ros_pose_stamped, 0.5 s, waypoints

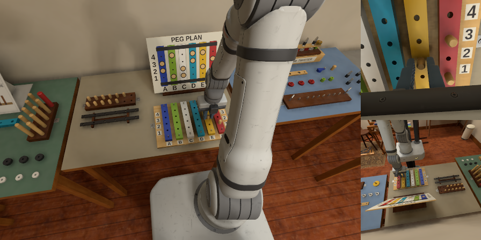R 414 -57 35, 0 0 -100, -1 -100 0, 20. Base. Camera -7 138 675, 55 -9 -83, -16 -99 0
pose: {position: {x: 0.4137, y: -0.0571, z: 0.0345}, orientation: {x: -1.000, y: 0.003, z: -0.002, w: 0.002}}
gripper: {position: 0.0195}
base: {forward: 0.0000, left: 0.0000, turn_left: 0.000}

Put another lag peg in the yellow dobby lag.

pose: {position: {x: 0.4390, y: -0.0118, z: 0.0624}, orientation: {x: -1.000, y: 0.003, z: -0.002, w: 0.002}}
gripper: {position: 0.0218}
base: {forward: -0.0002, left: 0.0000, turn_left: 0.000}
